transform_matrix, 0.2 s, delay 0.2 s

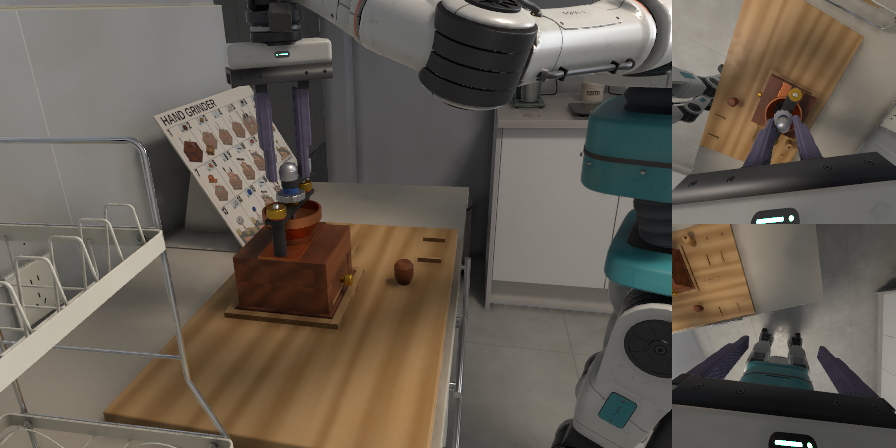R 305 7 347, 0 0 -100, 0 -100 0, 128. L 428 484 216, 1 0 -100, 58 81 1, 33. Base. Camera -36 998 415, 56 -74 -38, -81 -58 -5
right matrix: 1.000 0.000 0.000 0.305 0.000 -1.000 0.000 0.007 0.000 0.000 -1.000 0.347; gripper: 0.128
left matrix: -0.814 0.581 0.006 0.428 0.581 0.814 0.003 0.484 -0.003 0.006 -1.000 0.216; gripper: 0.033
base: 0.000 0.000 0.000

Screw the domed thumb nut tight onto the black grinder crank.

left matrix: -0.965 -0.264 0.000 0.428 -0.264 0.965 0.005 0.483 -0.002 0.005 -1.000 0.215
